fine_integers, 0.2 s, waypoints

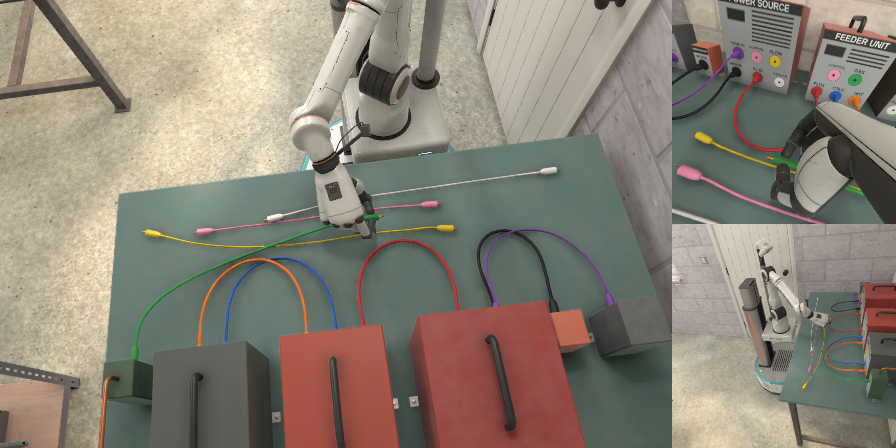R 454 -97 853, 4 43 -90, 100 -9 1, 1, tips 24 50 154, 26 81 156, 9 63 90, -14 60 80, -31 59 73. Base. Camera 963 -173 2021, -40 -1 -92, 13 99 -7
45424,-9727,85282,-20730,-18970,-4731,83,2393,4976,15397,2586,8077,15621,896,6300,8972,-1405,5964,7999,-3101,5938,7253,0,0,0

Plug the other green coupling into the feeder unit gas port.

46425,-10858,90362,-22155,-17408,-5079,0,2540,6083,14922,2777,6938,15050,899,6318,8943,-1505,6164,7899,-3019,5878,7242,8,11,6
